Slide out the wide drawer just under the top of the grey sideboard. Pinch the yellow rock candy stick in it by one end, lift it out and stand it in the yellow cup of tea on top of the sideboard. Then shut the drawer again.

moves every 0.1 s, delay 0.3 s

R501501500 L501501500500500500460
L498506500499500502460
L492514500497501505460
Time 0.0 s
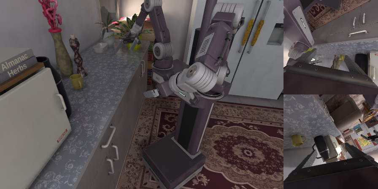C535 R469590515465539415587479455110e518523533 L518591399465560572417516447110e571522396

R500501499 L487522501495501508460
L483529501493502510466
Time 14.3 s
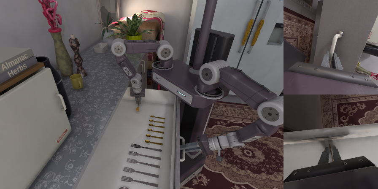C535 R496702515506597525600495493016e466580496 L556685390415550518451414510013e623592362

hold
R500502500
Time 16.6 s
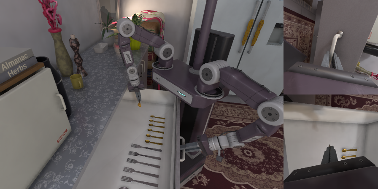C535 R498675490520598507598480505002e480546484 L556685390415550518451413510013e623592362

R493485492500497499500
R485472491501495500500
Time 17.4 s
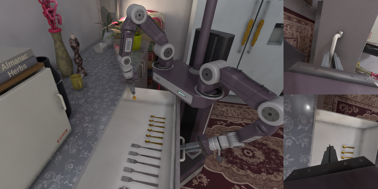C535 R485654485516598515597481517002e494531484 L556685390415550518451413510013e623592362

R452469512512491510500
R450471513513491511500
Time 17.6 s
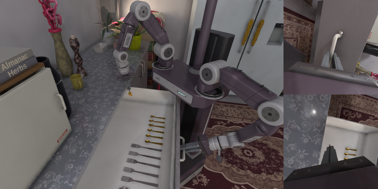C535 R475644487509597525596486523002e500526485 L556685390415550518451413510013e623592362

R448472513514491511500
R447473513514491511500
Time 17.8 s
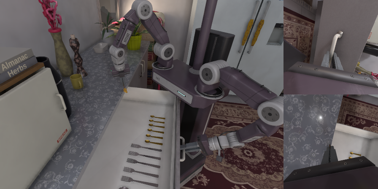C535 R467638489503595531596489526002e501525485 L556685390415550518451413510013e623592362

R446474513514491512500
R447475514514491512500
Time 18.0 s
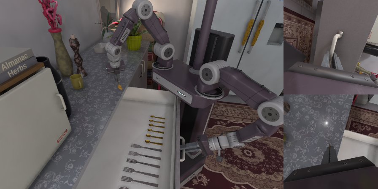C535 R457632492493592539595493532002e501525485 L556685390415550518451413510013e623592362

R447476513514491511500
R447476513514491512500
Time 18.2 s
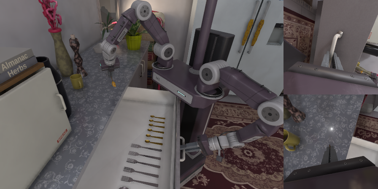C535 R445626495484587548593497537002e500526484 L556685390415550518451413510013e623592362

R447477512515491512500
R447478511515491512500
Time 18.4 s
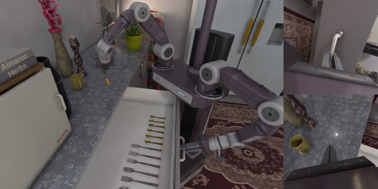C535 R432619498472578556590501544002e496529483 L556685390415550518451413510013e623592362

R448479511515491511500
R450480510514491511500
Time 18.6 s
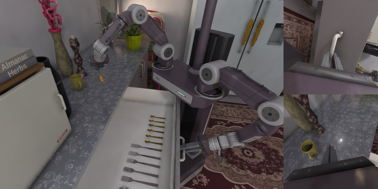C535 R420613501462569562587503549002e493532482 L556685390415550518451413510013e623592362

R452482509514491511500
R453484508515491511500
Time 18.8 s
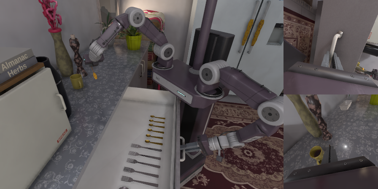C535 R409608503454559566584504555002e490536481 L556685390415550518451413510013e623592362

R455487507515491511500
R460492505514491511500
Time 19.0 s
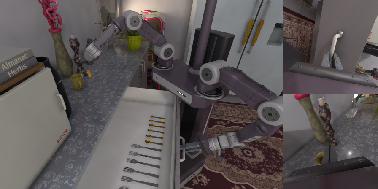C535 R402605505448551568581504559002e488538481 L556685390415550518451413510013e623592362

R466495503513492509500
R473498502511494507500
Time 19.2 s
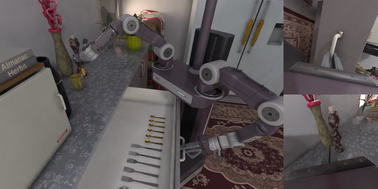C535 R392601507440539570577503564002e484542480 L556685390415550518451413510013e623592362

R481501501508495506500
R489503500505496504500
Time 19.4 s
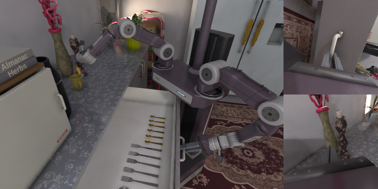C535 R382599508433525570572502569002e479550480 L556685390415550518451413510013e623592362

R495503500503498502500
hold
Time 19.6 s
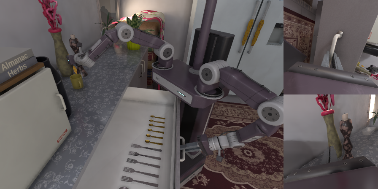C535 R378598508430518569570501571002e476554480 L556685390415550518451413510013e623592362

hold
hold
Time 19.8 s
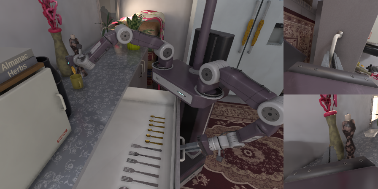C535 R376599508428515568569500573002e475556480 L556685390415550518451413510013e623592362

hold
R501509500
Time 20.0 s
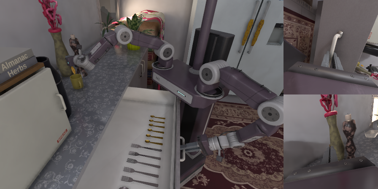C535 R376599508428515568569500573002e475556480 L556685390415550518451413510013e623592362

R501516499
R502524498
R502529498
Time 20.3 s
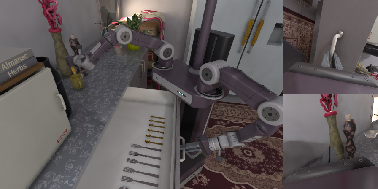C535 R376599508428515568569500573002e475556480 L556685390415550518451414510013e623592362

R502533498
R503533498
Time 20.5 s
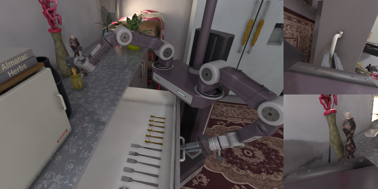C535 R376603508428515568569500572002e474559479 L556685390415550518451414510013e623592362

R503530499
R502526499500499499500
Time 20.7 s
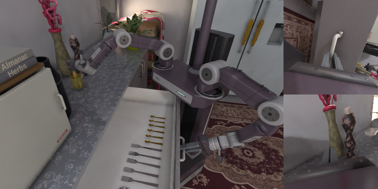C535 R377608507428514568569500572002e473561479 L556685390415550518451414510013e623592362

R501520499
R501514499
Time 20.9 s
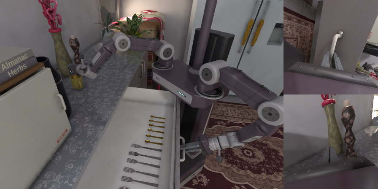C535 R377615507428514568569500572002e472566478 L556685390415550518451414510013e623592362

R501509500
R501506500
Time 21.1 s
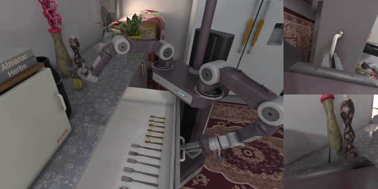C535 R378621506428515568568499573002e471571477 L556685390415550518451414510013e623592362

hold
hold
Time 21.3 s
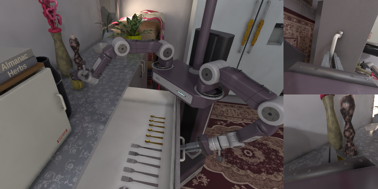C535 R378624506428515568568499573002e471573477 L556685390415550518451414510013e623592362

hold
hold
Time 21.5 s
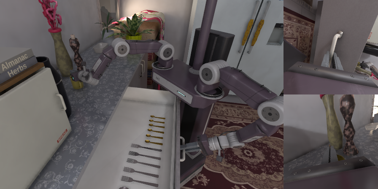C535 R378624506428515568568500573002e471573477 L556685390415550518451414510013e623592362

hold
R501503500500500500533
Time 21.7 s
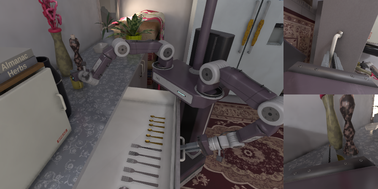C535 R378624506428515568568500573002e471573477 L556685390415550518451414510013e623592362

hold
hold
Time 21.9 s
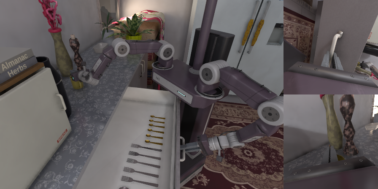C535 R378624506428515568568500573002e471573477 L556685390415550518451414510013e623592362

hold
R500501501
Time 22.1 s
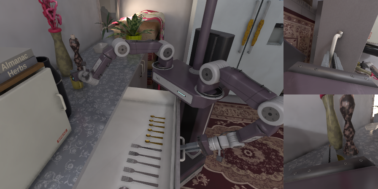C535 R378624506428515568568500573002e471573477 L556685390415550518451414510013e623592362

R500501501
R501500499
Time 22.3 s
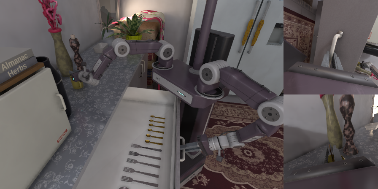C535 R378625506428515568568500573035e471573477 L556685390415550518451414510013e623592362

R506496494
R512491489
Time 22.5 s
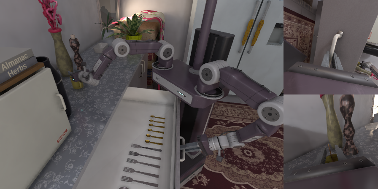C535 R378625506428515568568500573035e471573477 L556685390415550518451414510013e623592362

R518488485
R521485481
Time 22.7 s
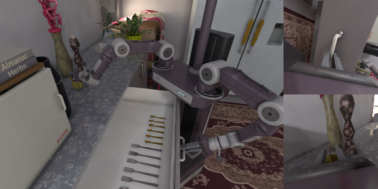C535 R378625506428515568568500573035e471573477 L556685390415550518451414510013e623592362

R523483479
R524483479
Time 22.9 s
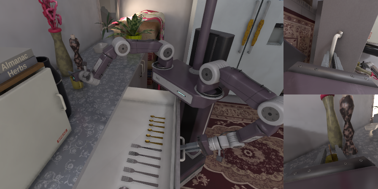C535 R381623504428515567568500573035e472570475 L556685390415550518451414510013e623592362

R522484480
R518487484
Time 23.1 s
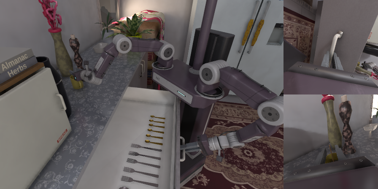C535 R385620500427515567568500573035e475565473 L556685390415550518451414510013e623592362

R512492489500501500500
R507495493
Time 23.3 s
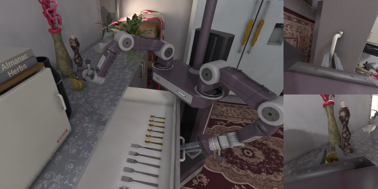C535 R391615494427515567568500573035e479559469 L556685390415550518451414510013e623592362

hold
hold
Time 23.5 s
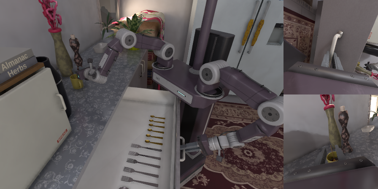C535 R394612491427515567568500573035e481557468 L556685390415550518451414510013e623592362

hold
L490501501
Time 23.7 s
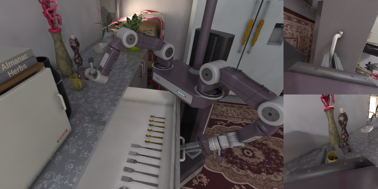C535 R396611489428515568568500573035e482556467 L556685390415550518451414510013e623592362

L480501503
L468500505
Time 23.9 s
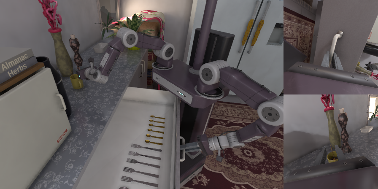C535 R396611489428515568568500573035e482556467 L556685390415550518451413510013e623592362

L461500506500500501500
L456500508
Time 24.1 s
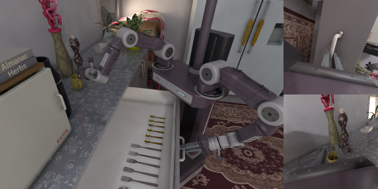C535 R396611489428515568568500573035e482556467 L555685391415550518451414510013e622592361

L453500508
L452500508
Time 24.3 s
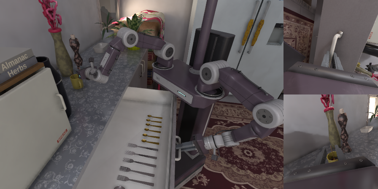C535 R396611489428515568568500573035e482556467 L549685392416551517450414510013e615593358

L452501508
L452501508
